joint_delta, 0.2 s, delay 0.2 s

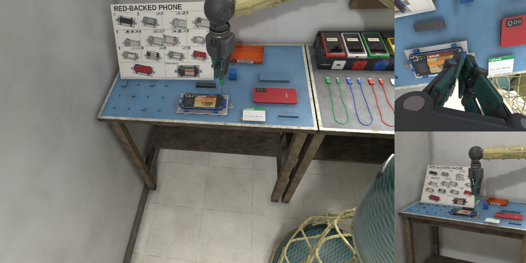R joints 92 38 88 102 92 90 143, 743 -103 971, 0 -1 -100, -98 -19 1, 6. Torso joints 642. Base. Camera 271 425 1585, 46 -37 -81, -72 -69 -9

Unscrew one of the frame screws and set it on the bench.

R495499495498494493499494 B500500500
